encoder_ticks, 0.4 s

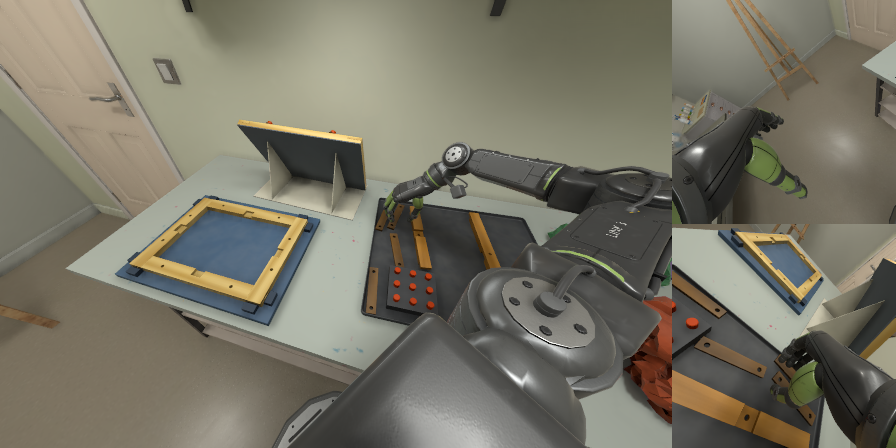R joints 85 99 -97 91 125 -59 -66, 349 -516 77, -1 0 -100, 72 70 -1, 37, tips 15 21 124, 21 73 125, 4 73 126, -12 74 122, -27 75 109. L joints 35 115 10 112 99 -100 52, 297 448 422, 0 0 -100, -82 -57 0, 96, tips 15 12 123, 21 -106 124, 4 -106 125, -13 -107 122, -28 -104 102. Torso joints 377. Base. Head -38 45. Camera 83 -51 549, 55 -44 -71, -62 -78 0
3014,3179,940,3080,3467,1380,1296,37,15,21,124,21,73,125,4,73,126,-12,74,122,-27,75,109,2441,3352,2160,3327,3175,913,2639,96,15,12,123,21,-106,124,4,-106,125,-13,-107,122,-28,-104,102,377,0,0,2048,1611,2560

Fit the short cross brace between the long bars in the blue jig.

3005,3183,905,2956,3541,1329,1144,37,15,21,124,21,73,126,4,73,125,-12,73,122,-27,75,109,2442,3351,2159,3328,3174,913,2639,96,15,12,123,21,-106,124,4,-106,125,-13,-107,122,-28,-104,102,377,0,0,2048,1612,2560
